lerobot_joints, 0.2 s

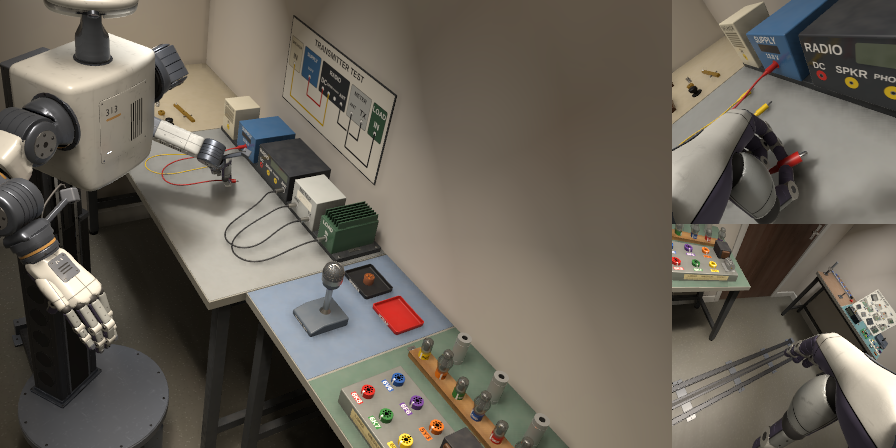R joints 3 66 36 117 72 -99 12, 423 -480 436, 0 0 -100, 100 0 0, 96, tips 15 -12 123, 21 106 124, 4 106 125, -13 107 122, -28 104 102. L joints -51 12 29 117 -14 -75 117, 103 553 36, 18 18 -97, 50 -87 -7, 0, tips 18 -35 106, 19 -55 109, 7 -44 62, -9 -41 56, -22 -42 50. Torso joints 836. Base. Camera 1001 -1083 1270, -24 78 -58, 90 41 17
{"right_j1.pos": 3.1, "right_j2.pos": 65.5, "right_j3.pos": 36.2, "right_j4.pos": 117.2, "right_j5.pos": 71.8, "right_j6.pos": -98.9, "right_j7.pos": 11.6, "right_grip.pos": 100, "right_thumb_x.pos": 14.9, "right_thumb_y.pos": -12.0, "right_thumb_z.pos": 123.1, "right_index_x.pos": 21.1, "right_index_y.pos": 105.6, "right_index_z.pos": 124.2, "right_middle_x.pos": 3.9, "right_middle_y.pos": 106.3, "right_middle_z.pos": 125.3, "right_ring_x.pos": -12.5, "right_ring_y.pos": 106.7, "right_ring_z.pos": 121.6, "right_little_x.pos": -28.1, "right_little_y.pos": 104.4, "right_little_z.pos": 102.2, "left_j1.pos": -50.7, "left_j2.pos": 12.3, "left_j3.pos": 29.2, "left_j4.pos": 117.0, "left_j5.pos": -13.9, "left_j6.pos": -74.6, "left_j7.pos": 116.7, "left_grip.pos": 0, "left_thumb_x.pos": 18.4, "left_thumb_y.pos": -35.0, "left_thumb_z.pos": 106.2, "left_index_x.pos": 18.7, "left_index_y.pos": -55.1, "left_index_z.pos": 108.7, "left_middle_x.pos": 6.7, "left_middle_y.pos": -44.2, "left_middle_z.pos": 62.4, "left_ring_x.pos": -9.5, "left_ring_y.pos": -41.3, "left_ring_z.pos": 55.9, "left_little_x.pos": -21.8, "left_little_y.pos": -41.8, "left_little_z.pos": 50.5, "t1.pos": 836.0, "forward.pos": 0.0, "left.pos": 0.0, "turn_left.pos": 0.0}

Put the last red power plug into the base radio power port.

{"right_j1.pos": 3.2, "right_j2.pos": 65.6, "right_j3.pos": 36.0, "right_j4.pos": 117.3, "right_j5.pos": 71.9, "right_j6.pos": -98.8, "right_j7.pos": 11.7, "right_grip.pos": 100, "right_thumb_x.pos": 14.9, "right_thumb_y.pos": -12.0, "right_thumb_z.pos": 123.1, "right_index_x.pos": 21.1, "right_index_y.pos": 105.6, "right_index_z.pos": 124.2, "right_middle_x.pos": 3.9, "right_middle_y.pos": 106.3, "right_middle_z.pos": 125.3, "right_ring_x.pos": -12.6, "right_ring_y.pos": 106.7, "right_ring_z.pos": 121.6, "right_little_x.pos": -28.1, "right_little_y.pos": 104.4, "right_little_z.pos": 102.2, "left_j1.pos": -46.5, "left_j2.pos": 12.6, "left_j3.pos": 33.1, "left_j4.pos": 115.1, "left_j5.pos": -11.1, "left_j6.pos": -81.3, "left_j7.pos": 116.8, "left_grip.pos": 0, "left_thumb_x.pos": 18.4, "left_thumb_y.pos": -46.0, "left_thumb_z.pos": 98.2, "left_index_x.pos": 22.7, "left_index_y.pos": -38.1, "left_index_z.pos": 97.7, "left_middle_x.pos": 6.7, "left_middle_y.pos": -45.2, "left_middle_z.pos": 61.4, "left_ring_x.pos": -10.5, "left_ring_y.pos": -42.4, "left_ring_z.pos": 54.9, "left_little_x.pos": -21.7, "left_little_y.pos": -42.5, "left_little_z.pos": 49.0, "t1.pos": 835.9, "forward.pos": 0.0, "left.pos": 0.0, "turn_left.pos": 0.0}
